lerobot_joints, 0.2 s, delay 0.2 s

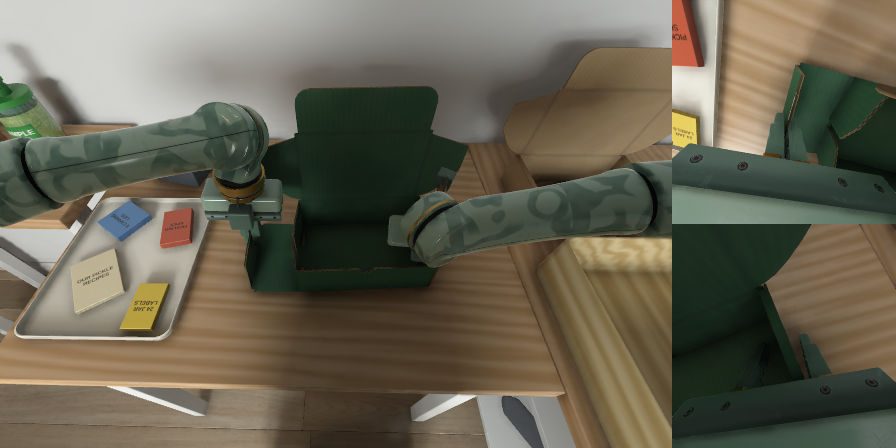R joints 93 34 -110 118 68 -98 133, 510 -153 29, 56 -13 -82, -15 -99 6, 42. L joints 87 33 -87 102 116 -115 110, 483 147 60, -2 8 -100, 5 -100 -9, 2. Torso joints 263. Base. Head 0 52. Camera 171 0 492, 62 0 -78, 0 -100 0
{"right_j1.pos": 93.4, "right_j2.pos": 34.2, "right_j3.pos": -110.2, "right_j4.pos": 118.1, "right_j5.pos": 67.5, "right_j6.pos": -97.8, "right_j7.pos": 133.4, "right_grip.pos": 38, "left_j1.pos": 87.5, "left_j2.pos": 33.1, "left_j3.pos": -86.6, "left_j4.pos": 102.1, "left_j5.pos": 115.5, "left_j6.pos": -114.6, "left_j7.pos": 109.6, "left_grip.pos": 2, "t1.pos": 263.3, "forward.pos": 0.0, "left.pos": 0.0, "turn_left.pos": 0.0, "pan.pos": 0.0, "tilt.pos": 51.7}

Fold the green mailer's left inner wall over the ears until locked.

{"right_j1.pos": 91.8, "right_j2.pos": 33.9, "right_j3.pos": -111.1, "right_j4.pos": 117.6, "right_j5.pos": 63.6, "right_j6.pos": -97.8, "right_j7.pos": 135.3, "right_grip.pos": 38, "left_j1.pos": 96.9, "left_j2.pos": 22.2, "left_j3.pos": -95.2, "left_j4.pos": 96.2, "left_j5.pos": 126.5, "left_j6.pos": -125.5, "left_j7.pos": 121.3, "left_grip.pos": 0, "t1.pos": 261.7, "forward.pos": 0.0, "left.pos": 0.0, "turn_left.pos": 0.0, "pan.pos": -0.1, "tilt.pos": 51.7}
